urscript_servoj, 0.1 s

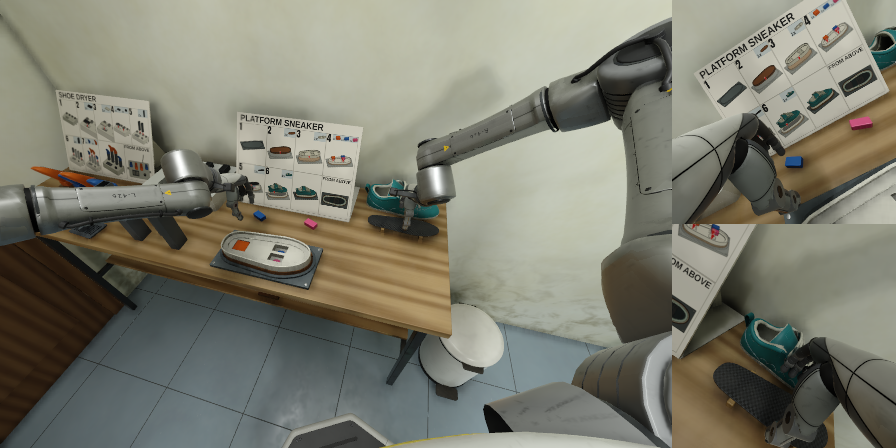R joints 95 64 -125 98 -130 39 -70, 645 -356 63, 4 9 -100, 91 -42 0, 77, tips 11 4 134, 25 98 135, 7 98 135, -11 98 131. L joints 77 49 -94 93 56 -35 59, 745 114 103, -4 -9 -99, -91 41 -1, 36, tips 13 -15 134, 16 -87 135, 7 -47 80, -11 -44 71. Torso joints 712. Base. Camera 135 -19 631, 67 -16 -73, -23 -97 0
servoj([1.6648, 1.1200, -2.1827, 1.7022, -2.2771, 0.6758, -1.2304]) # right
rq_move(65) # right
set_thumb([0.011, 0.004, 0.134]) # right
set_index([0.025, 0.098, 0.135]) # right
set_middle([0.007, 0.098, 0.135]) # right
set_ring([-0.011, 0.098, 0.131]) # right
servoj([1.3520, 0.8516, -1.6340, 1.6303, 0.9745, -0.6131, 1.0330]) # left
rq_move(167) # left
set_thumb([0.013, -0.015, 0.134]) # left
set_index([0.016, -0.087, 0.135]) # left
set_middle([0.007, -0.047, 0.080]) # left
set_ring([-0.011, -0.044, 0.071]) # left
set_torso([0.712])
set_base([0.000, 0.000, 0.0000])

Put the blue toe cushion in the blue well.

servoj([1.6619, 1.1185, -2.1818, 1.7012, -2.2802, 0.6758, -1.2277]) # right
rq_move(66) # right
servoj([1.3175, 0.8314, -1.5965, 1.6112, 0.8976, -0.6690, 1.2187]) # left
rq_move(166) # left
set_thumb([0.012, -0.015, 0.134]) # left
set_ring([-0.011, -0.043, 0.070]) # left
set_torso([0.713])
